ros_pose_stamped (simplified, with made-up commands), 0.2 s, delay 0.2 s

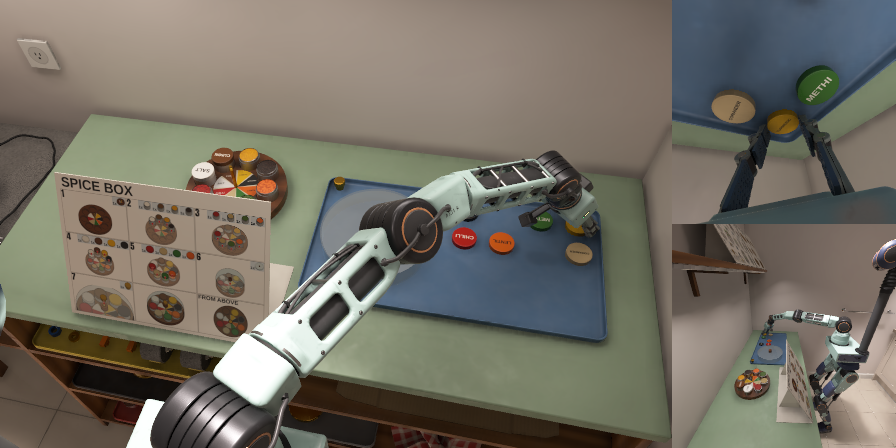R 705 -498 30, 39 -37 -85, 68 73 -1, 50. Base. Camera -153 -221 1043, 59 18 -79, 22 -97 -6
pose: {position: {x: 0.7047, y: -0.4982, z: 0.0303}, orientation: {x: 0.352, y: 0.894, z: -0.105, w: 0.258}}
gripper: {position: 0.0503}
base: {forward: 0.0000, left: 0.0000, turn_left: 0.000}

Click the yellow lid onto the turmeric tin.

pose: {position: {x: 0.7069, y: -0.4735, z: 0.0700}, orientation: {x: 0.309, y: 0.909, z: -0.093, w: 0.263}}
gripper: {position: 0.0411}
base: {forward: 0.0000, left: 0.0001, turn_left: 0.000}
